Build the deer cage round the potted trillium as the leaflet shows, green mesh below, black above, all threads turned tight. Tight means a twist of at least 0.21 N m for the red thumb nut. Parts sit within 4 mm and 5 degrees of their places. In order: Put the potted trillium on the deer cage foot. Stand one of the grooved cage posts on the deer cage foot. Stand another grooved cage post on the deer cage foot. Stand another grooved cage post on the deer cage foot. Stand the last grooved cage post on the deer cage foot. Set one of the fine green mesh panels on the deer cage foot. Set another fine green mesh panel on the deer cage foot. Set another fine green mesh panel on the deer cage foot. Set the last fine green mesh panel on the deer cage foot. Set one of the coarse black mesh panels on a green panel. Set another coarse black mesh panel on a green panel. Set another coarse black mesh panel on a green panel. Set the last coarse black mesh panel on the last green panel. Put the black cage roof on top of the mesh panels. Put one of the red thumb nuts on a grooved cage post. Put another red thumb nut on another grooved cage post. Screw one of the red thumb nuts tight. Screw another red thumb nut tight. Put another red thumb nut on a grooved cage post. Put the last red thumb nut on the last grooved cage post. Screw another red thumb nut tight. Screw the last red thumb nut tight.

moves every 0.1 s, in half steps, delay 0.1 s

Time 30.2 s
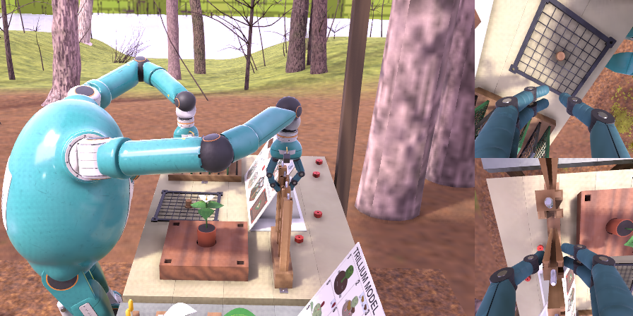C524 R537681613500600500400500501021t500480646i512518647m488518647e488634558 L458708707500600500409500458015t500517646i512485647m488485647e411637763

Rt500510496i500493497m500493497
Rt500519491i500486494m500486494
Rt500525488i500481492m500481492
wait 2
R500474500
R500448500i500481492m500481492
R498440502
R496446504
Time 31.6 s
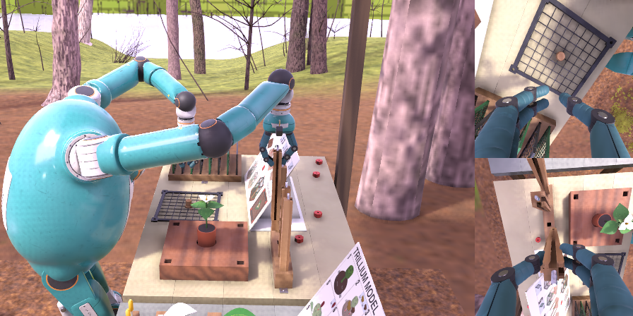C524 R529662620500600500400500501018t500482645i512517646m488517646e487625562 L458708707500600500409500458015t500517646i512485647m488485647e411637763

R416498575
R431516564
R448518551
R470520531
R487518513
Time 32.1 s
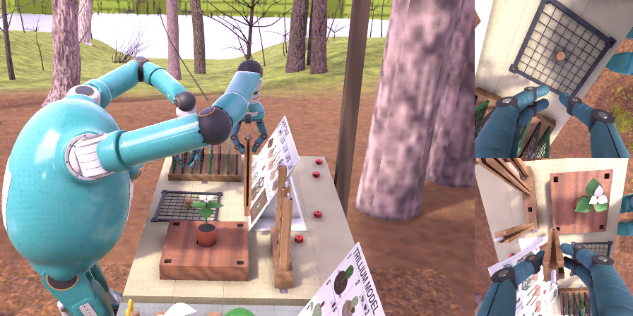C524 R510662638500600499400500501018t500482645i512517646m488517646e487620569 L458708707500600500409500458015t500517646i512485647m488485647e411637763

R498514502
R500508498
R500504498
R500502500
hold
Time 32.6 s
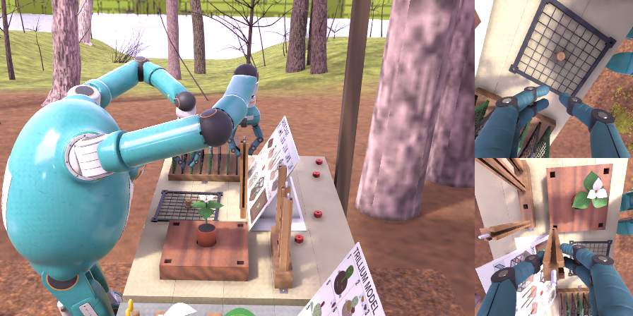C524 R508666639500600500400500501018t500482645i512517646m488517646e488622569 L458708707500600500409500458015t500517646i512485647m488485647e411637763

hold
hold
R496514496
R489528493500498500500
R491532493500496500500
